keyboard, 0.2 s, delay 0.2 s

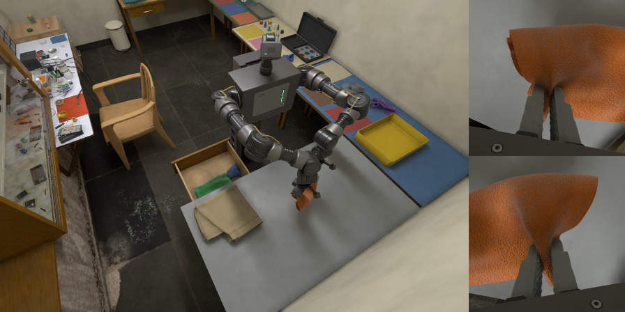R 343 1094 511, 4 100 6, -61 7 -79, 12. L 419 1091 620, -4 100 -5, -61 -7 -79, 9. Base. Camera 2038, 1 83 56, 100 -1 0

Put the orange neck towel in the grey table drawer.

R> a2 r2 w7 q4 x5 L> a11 r2 w11 q4 x4
